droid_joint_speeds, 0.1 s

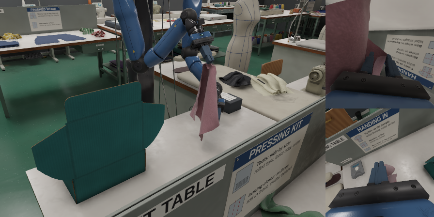R joints -43 7 136 -35 -103 -144, 469 -25 434, 75 -7 -66, -19 -97 -12, 2. L joints -12 -6 82 86 -34 -95, 515 -6 170, 66 -71 -24, 73 68 0, 34. Torso joints 841. Base. Camera 1165 -781 724, -71 53 -46, 59 81 3

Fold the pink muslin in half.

[-0.01, -0.01, 0.01, -0.01, -0.01, 0.00, 0.95, 0.00, -0.01, 0.01, 0.00, 0.00, 0.00, 0.67, 0.000, 0.000, 0.000, 0.00]
